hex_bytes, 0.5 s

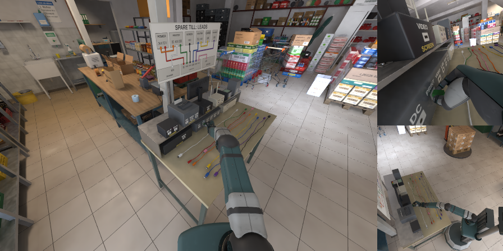R 146 719 892, -54 58 61, 74 -3 67, 0, tips 12 36 123, 17 61 126, 6 38 70. Base. Head -3 39. Camera 770, 0 63 77, 100 0 0

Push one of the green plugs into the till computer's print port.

7DE8237CA7F77FC807FFF800800800800800800800800800800800800800800
